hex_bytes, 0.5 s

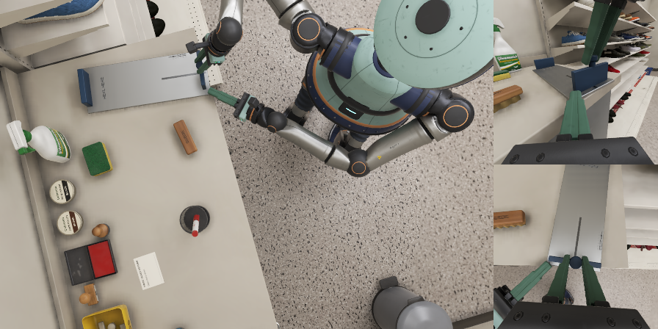R -130 1210 418, -43 90 -8, -22 -1 98, 23. L -95 1272 352, -89 11 45, 45 0 89, 0. Camera 1289, 1 100 9, 100 -1 0

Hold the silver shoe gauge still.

9D68108E5800800800FFF80D8047FF800800800FFF
